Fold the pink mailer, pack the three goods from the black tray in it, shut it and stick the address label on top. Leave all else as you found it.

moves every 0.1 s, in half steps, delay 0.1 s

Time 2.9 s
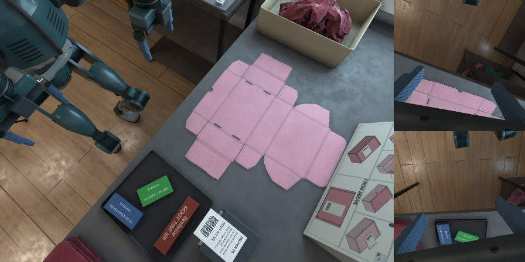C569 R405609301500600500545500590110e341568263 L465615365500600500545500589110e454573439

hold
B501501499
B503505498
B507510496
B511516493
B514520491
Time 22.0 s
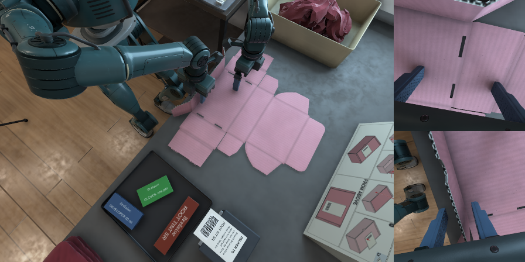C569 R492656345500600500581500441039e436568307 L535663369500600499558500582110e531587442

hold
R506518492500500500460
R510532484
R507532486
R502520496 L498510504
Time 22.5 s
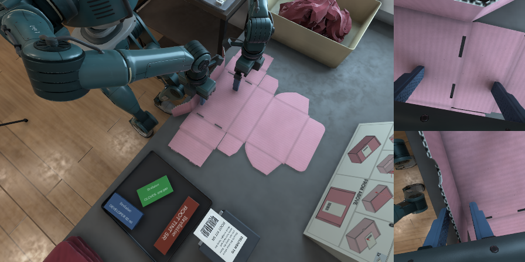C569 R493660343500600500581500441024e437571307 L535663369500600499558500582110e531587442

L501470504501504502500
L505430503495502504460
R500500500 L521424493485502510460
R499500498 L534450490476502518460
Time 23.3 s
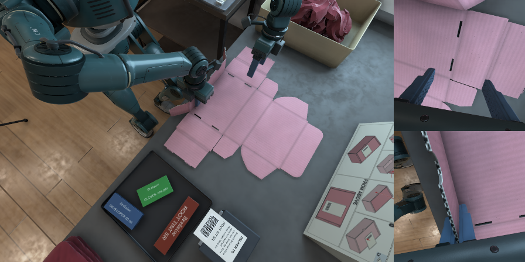C569 R491661342500600500581500441002e435570305 L543649368484596478557527578073e532587451

R481498490 L544490490468500521500e501528507
L542488488469500523500e497532500
R500500500 L541490490469500523500e498528491
L539490491471500519500e497528487
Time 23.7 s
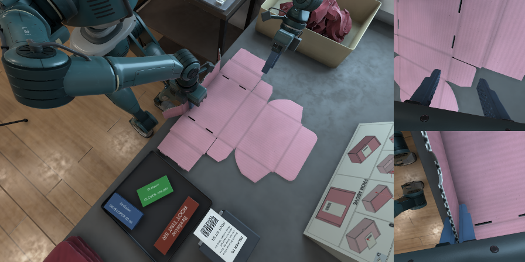C569 R486661340500600500581500441002e432568303 L553646365468584457550553568060e531593453

L525492495482500513500
hold
hold
hold
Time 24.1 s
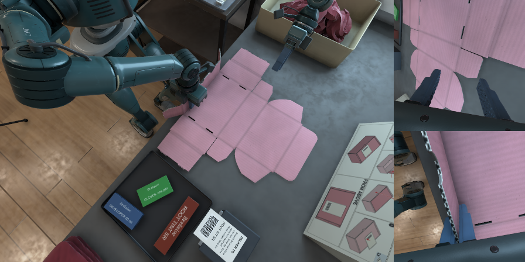C569 R487661340500600500581500441002e432568303 L558645364460574446544567560060e531597451

hold
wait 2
R497500500
hold
hold
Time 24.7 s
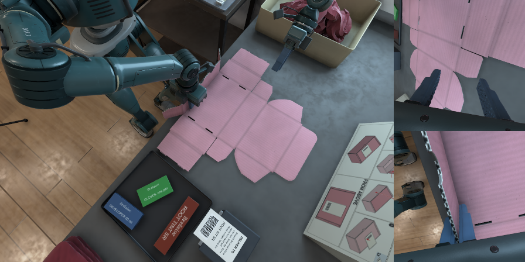C569 R486661340500600500581500441002e431568303 L558645364460574446544567560060e531597451

hold
R500466500500500500506 L500508497
R500434500 L500516497
R500420500 L499518498
R500426500 L499520496
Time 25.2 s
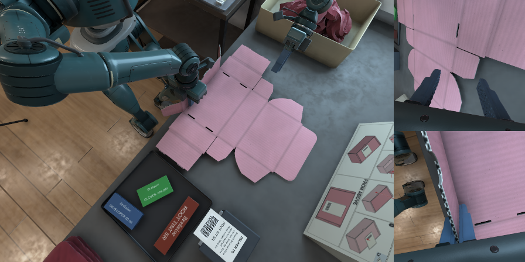C569 R486654339501600500581500441002e429565302 L558646364460574446544567560060e531598450

R503454500 L493536488
L485550479
R500500500 L474540462
L467516454502500499497
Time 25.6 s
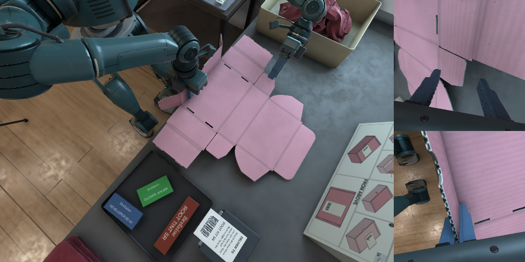C569 R486643340500600500581500441003e426560302 L556654361460574446544567560060e530602448

R500512500 L472494466513500494500
R500524500 L483486486526500491497e501460470
R500528500 L486484493531500490500
R500526500 L486490493531502490497
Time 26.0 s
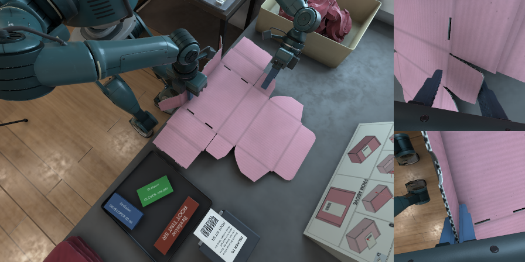C569 R486646339500600500581500441003e427562302 L551654354463581454546559566055e530599442

R501528502 L485494492532504489500
R501528502e511508504 L485496492532504489497
R500526500 L486498493532502489500
R500526500 L488500495532502489497
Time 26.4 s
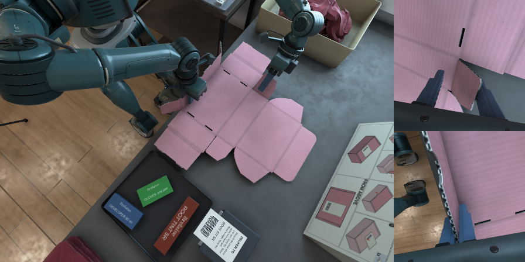C569 R486652339500600500581500441003e429564302 L548653353470592475552538577050e528592432

R500530500 L488502495531504487500
R500528500 L491502495531506487497
R498526501 L490502498531506487500
R498524501 L489500496528506490497
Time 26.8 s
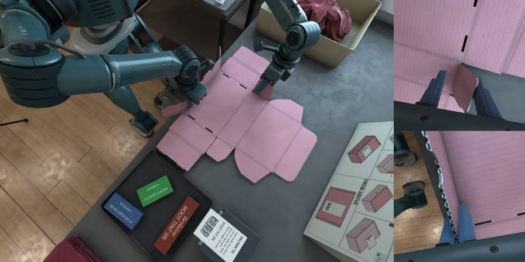C569 R486658339501600500581500441003e431567302 L546653352478598498556514581044e523590419

R500516500 L495500497518504493500
L499500498507502496497
hold
L500500500498500501497
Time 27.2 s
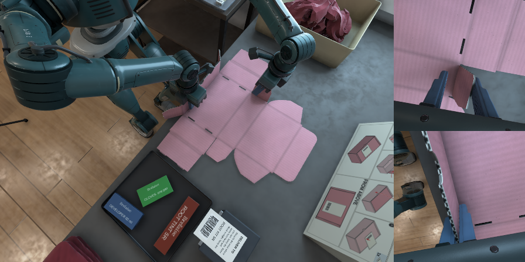C569 R486662340501600500581500441003e432569303 L544654351484598513559499581038e518590410

hold
L499500498500500500497
hold
L500500500500500500497
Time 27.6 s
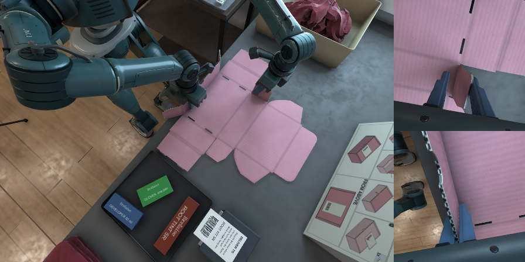C569 R486662340500600500581500441003e432569303 L544654351483598512559500581032e518590410

hold
L500500500500500500497
hold
L500500500500500500497
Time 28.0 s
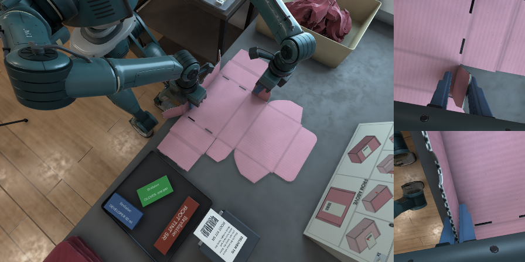C569 R486662340500600500581500441003e432569303 L544653351483598512559500581026e518590410

hold
L500502500500500500497
hold
L499500498500500500497
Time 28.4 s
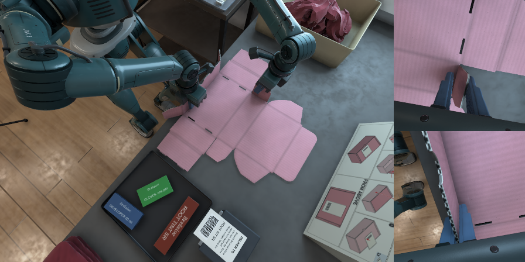C569 R486662340500600500581500441003e432569303 L544654351483598512559500581021e518590410

hold
L498500501500500500497
hold
L500500500500498500497
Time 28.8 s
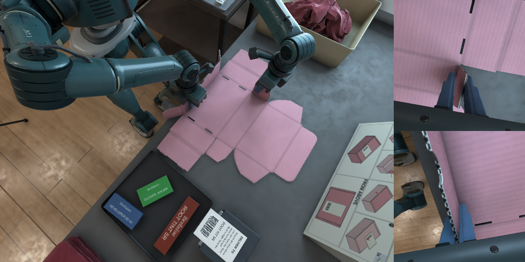C569 R486662340500600500581500441003e432569303 L544654351483598513559500581015e518590410

hold
L500500500500500500497
L500500500
L500500500500500500497
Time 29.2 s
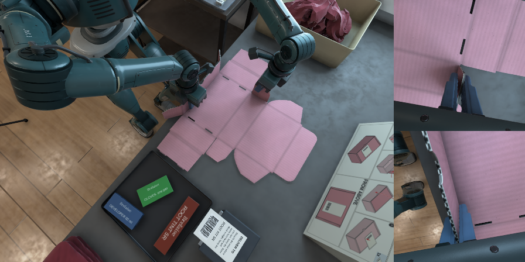C569 R486662340500600500581500441003e432569303 L544654351483598512559500581008e518590410

hold
hold
hold
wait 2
L500500503493500488500
